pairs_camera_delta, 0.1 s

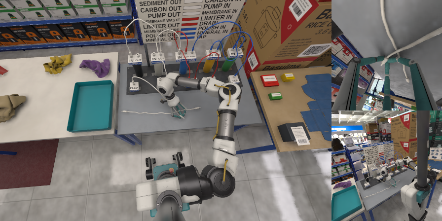R 117 39 1020, 41 63 66, 64 -71 28, 6, tips 0 -15 199, 4 5 196, -6 5 197. Base. Camera 1737, 0 -36 -93

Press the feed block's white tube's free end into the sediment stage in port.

position x=+0 y=+1 z=+2 rotation rx=-4.3 ry=+5.1 rz=-2.0 thumb thumb_x=+0 thumb_y=+20 thumb_z=-8 index index_x=-6 index_y=-17 index_z=-5 middle middle_x=+9 middle_y=-15 middle_z=-6 | base forward=+0 left=+0 turn_left=+0.0
